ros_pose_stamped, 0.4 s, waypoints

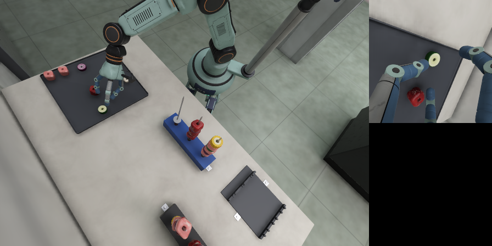R 454 -387 74, 57 0 -82, 65 -61 45, 69, tips 0 -12 147, 50 29 147, -50 29 146. Base. Camera 773 -45 743, -44 0 -90, -32 93 16
pose: {position: {x: 0.4535, y: -0.3865, z: 0.0736}, orientation: {x: 0.857, y: 0.419, z: 0.269, w: 0.133}}
gripper: {position: 0.0691}
thumb: {thumb_x: 0.0000, thumb_y: -0.0118, thumb_z: 0.1469}
index: {index_x: 0.0500, index_y: 0.0289, index_z: 0.1468}
middle: {middle_x: -0.0502, middle_y: 0.0290, middle_z: 0.1463}
base: {forward: 0.0000, left: 0.0000, turn_left: 0.000}

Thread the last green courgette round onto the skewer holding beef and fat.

pose: {position: {x: 0.4866, y: -0.3864, z: 0.0573}, orientation: {x: 0.857, y: 0.419, z: 0.268, w: 0.134}}
gripper: {position: 0.0696}
thumb: {thumb_x: 0.0000, thumb_y: -0.0122, thumb_z: 0.1472}
index: {index_x: 0.0502, index_y: 0.0291, index_z: 0.1468}
middle: {middle_x: -0.0503, middle_y: 0.0290, middle_z: 0.1463}
base: {forward: 0.0000, left: 0.0002, turn_left: 0.000}
